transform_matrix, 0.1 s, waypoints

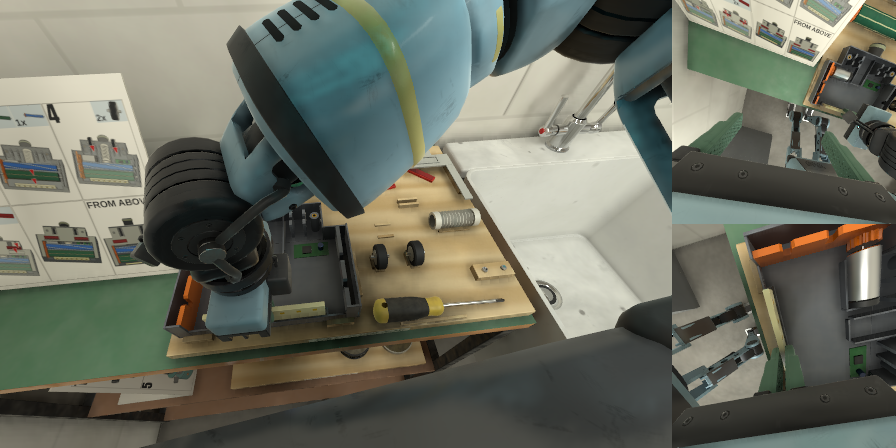R 339 50 67, 0 1 -100, 100 -9 0, 6. L 357 278 311, 0 0 -100, 0 -100 0, 110. Base. Head -12 52. Camera 198 -16 412, 60 -13 -79, -21 -98 0
right matrix: 0.095 0.996 0.002 0.339 0.995 -0.095 0.008 0.050 0.008 0.001 -1.000 0.067; gripper: 0.006
left matrix: 1.000 0.000 0.000 0.357 0.000 -1.000 0.000 0.278 0.000 0.000 -1.000 0.311; gripper: 0.110
base: 0.000 0.000 0.000
head: -0.210 0.907

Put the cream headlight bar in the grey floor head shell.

right matrix: 0.096 0.995 0.004 0.339 0.995 -0.097 0.007 0.050 0.007 0.004 -1.000 0.058; gripper: 0.000
left matrix: 1.000 0.000 0.000 0.358 0.000 -1.000 0.000 0.278 0.000 0.000 -1.000 0.311
base: -0.001 0.000 0.000
head: -0.205 0.906
